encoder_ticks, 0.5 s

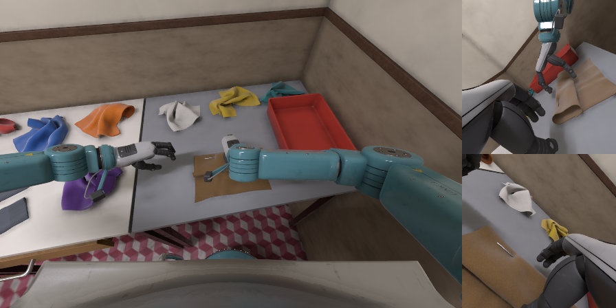R joints 61 18 -89 108 10 -83 82, 457 5 41, 12 2 -99, 98 16 12, 82, tips 15 -1 124, 21 95 126, 4 95 125. L joints 79 73 -110 115 -4 9 62, 422 206 78, 25 -35 -91, -43 80 -42, 40, tips 15 -19 124, 21 -74 125, 4 -74 125. Torso joints 294. Base. Head 0 57. Camera 143 0 556, 54 0 -84, 0 -100 0
2739,2256,1041,3274,2163,1098,2978,82,15,-1,124,21,95,126,4,95,125,2945,2883,794,3352,2008,2155,2749,40,15,-19,124,21,-74,125,4,-74,125,294,0,0,2048,2048,2700

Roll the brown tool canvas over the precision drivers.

2741,2244,1057,3224,2224,1124,2947,87,15,-4,124,21,98,126,4,98,125,2945,2883,794,3352,2008,2155,2749,40,15,-19,125,22,-74,125,4,-75,125,294,0,0,2048,2048,2699
